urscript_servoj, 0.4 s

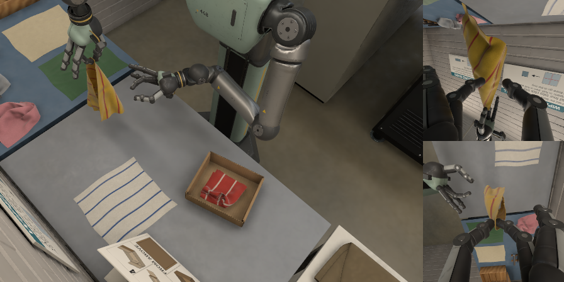R joints 140 31 -123 105 -76 39 164, 503 -188 404, 0 0 -100, 99 -13 0, 0, tips 0 -6 145, 23 78 145, 0 10 148, -23 87 141. L joints 26 17 -102 120 74 -27 -92, 418 -118 219, 86 -50 -7, 50 86 1, 30, tips 0 25 145, 23 -101 131, 0 -23 147, -23 -102 129. Torso joints 790. Base. Camera 903 499 1202, -44 -26 -86, -62 78 8
servoj([2.4406, 0.5406, -2.1422, 1.8334, -1.3224, 0.6741, 2.8686]) # right
rq_move(255) # right
set_thumb([0.000, -0.006, 0.145]) # right
set_index([0.023, 0.078, 0.145]) # right
set_middle([0.000, 0.010, 0.148]) # right
set_ring([-0.023, 0.087, 0.141]) # right
servoj([0.4598, 0.3039, -1.7800, 2.1010, 1.2894, -0.4739, -1.5970]) # left
rq_move(194) # left
set_thumb([0.000, 0.025, 0.145]) # left
set_index([0.023, -0.101, 0.131]) # left
set_middle([0.000, -0.023, 0.147]) # left
set_ring([-0.023, -0.102, 0.129]) # left
set_torso([0.790])
set_base([0.000, 0.000, 0.0000])

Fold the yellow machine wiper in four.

set_thumb([0.000, 0.011, 0.136]) # right
set_middle([0.000, -0.019, 0.133]) # right
set_ring([-0.023, 0.089, 0.140]) # right
set_index([0.023, -0.103, 0.128]) # left
set_middle([0.000, -0.023, 0.146]) # left
set_base([0.000, 0.000, -0.0002])
